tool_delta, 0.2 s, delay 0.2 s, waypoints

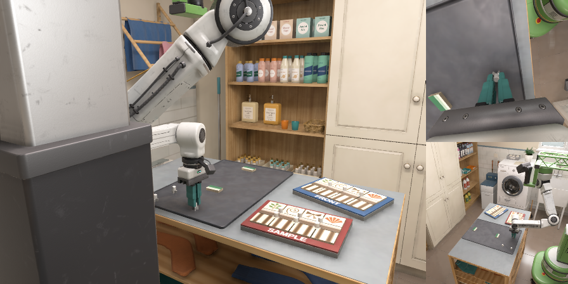R -69 439 961, 0 100 -1, -63 -1 -77, 12. Base. Camera 472, 0 24 97, 100 2 0

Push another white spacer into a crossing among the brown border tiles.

R501499480501500500495 B500500500
